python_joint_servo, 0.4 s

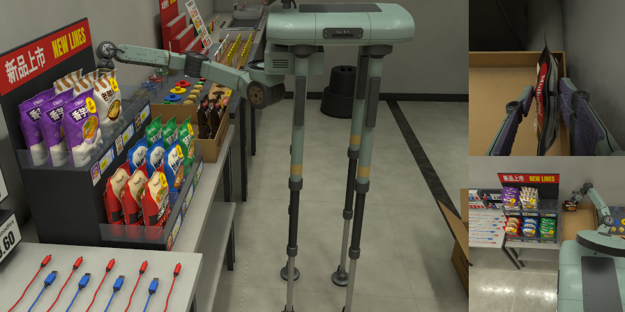R joints 38 96 -76 68 -65 88 -55, 847 82 944, 1 50 -87, 100 -1 0, 39. Torso joints 600. Base. Camera 122 1597 1568, 13 -88 -46, -99 -13 -3
arm.servo_j([0.658, 1.673, -1.326, 1.192, -1.126, 1.540, -0.964])
arm.gripper.move(0.039)
torso.move(0.600)
base.move(0.000, 0.000, 0.000)

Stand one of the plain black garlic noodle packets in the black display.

arm.servo_j([0.638, 1.795, -1.250, 1.124, -1.054, 1.651, -0.922])
arm.gripper.move(0.036)
